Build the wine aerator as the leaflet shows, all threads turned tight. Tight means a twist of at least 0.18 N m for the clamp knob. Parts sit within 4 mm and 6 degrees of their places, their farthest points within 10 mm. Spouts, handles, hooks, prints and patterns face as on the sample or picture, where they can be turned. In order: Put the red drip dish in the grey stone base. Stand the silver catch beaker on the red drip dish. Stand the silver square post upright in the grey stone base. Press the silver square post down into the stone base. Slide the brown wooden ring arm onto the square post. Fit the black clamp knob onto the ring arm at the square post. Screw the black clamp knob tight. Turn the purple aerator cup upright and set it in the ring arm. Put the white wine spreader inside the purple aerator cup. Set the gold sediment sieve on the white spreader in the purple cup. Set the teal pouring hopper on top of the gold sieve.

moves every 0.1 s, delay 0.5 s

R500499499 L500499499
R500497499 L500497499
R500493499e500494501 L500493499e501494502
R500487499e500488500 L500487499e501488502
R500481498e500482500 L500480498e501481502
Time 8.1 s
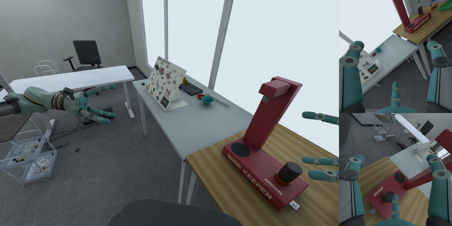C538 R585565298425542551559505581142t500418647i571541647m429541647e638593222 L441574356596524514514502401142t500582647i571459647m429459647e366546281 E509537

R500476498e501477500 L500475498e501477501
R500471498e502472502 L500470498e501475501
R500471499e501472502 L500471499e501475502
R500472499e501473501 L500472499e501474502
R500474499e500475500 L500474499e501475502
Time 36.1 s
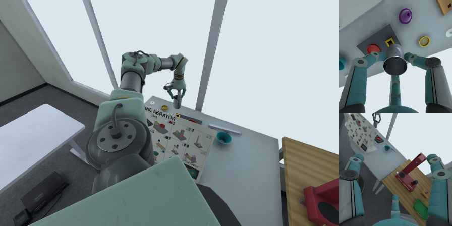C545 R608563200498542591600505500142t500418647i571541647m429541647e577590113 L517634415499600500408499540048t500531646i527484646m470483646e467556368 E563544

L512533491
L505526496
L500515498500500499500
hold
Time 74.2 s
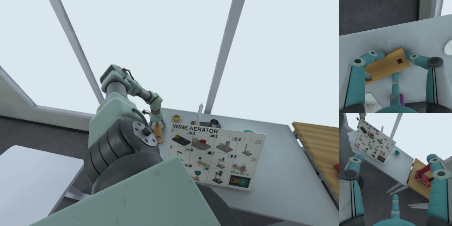C545 R608563200498542591600505500142t500418647i571541647m429541647e577590113 L478679396500600500485500599056t500534646i532482646m468482646e447566362 E563544

L500445499500494500500
L501439499500490500500
L504439499500486500500
L508442499500482500500e483481492
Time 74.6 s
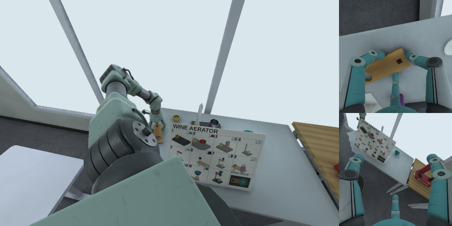C545 R608563200498542591600505500142t500418647i571541647m429541647e577590113 L478677396500600500485500599055t500533646i532483646m468482646e445564362 E563544

L513445498499480500500m521509493
L518449498499479500500
L522451497499479500500
L527454498500479500500i479508493
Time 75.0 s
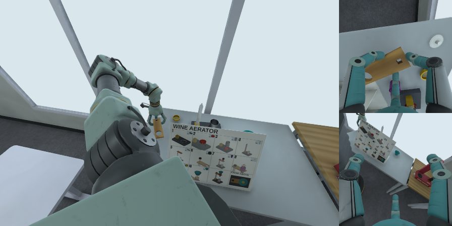C545 R608563200498542591600505500142t500418647i571541647m429541647e577590113 L478658396500600500477500597055t500533646i532482646m468482646e438552359 E563544

L531457497500479500500
L536461497500480500500
L539464497500480500500
L543469496500479499500
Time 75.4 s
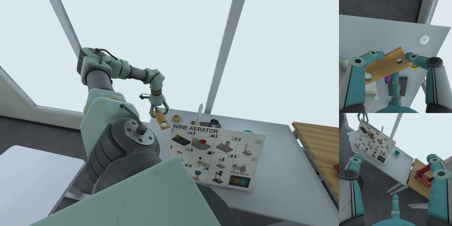C545 R608563200498542591600505500142t500418647i571541647m429541647e577590113 L483639396500600500454500589055t500533646i532482646m468482646e434548357 E563544

L545472496500479500500
L546474496500479500500
L547475496500479500500
L547476496500479500500
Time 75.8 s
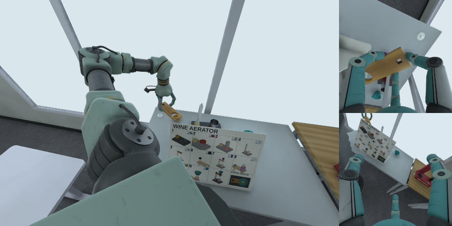C545 R608563200498542591600505499142t500418647i571541647m429541647e577590113 L495624395500600500432500574055t500533646i532482646m468482646e438550359 E563544

L548477496500479500500i478507493m522509493
L548478496500480500500
L550481495500480499500
L553487495500482499500e554501506
